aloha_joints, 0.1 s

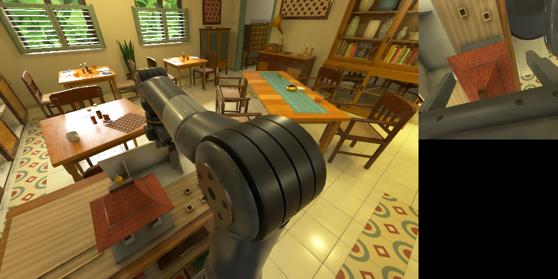R joints 5 7 78 0 94 85, 413 -26 371, 0 1 -100, -100 0 0, 110. Torso joints 498. Base. Camera 11 101 719, 65 -48 -59, -59 -80 0
[0.080, 0.126, 1.366, 0.009, 1.648, 1.492, 1.00, 0.498, 0.000, 0.000, 0.000]

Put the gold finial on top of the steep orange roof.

[0.101, 0.120, 1.390, 0.006, 1.631, 1.469, 1.00, 0.498, 0.000, 0.000, 0.000]
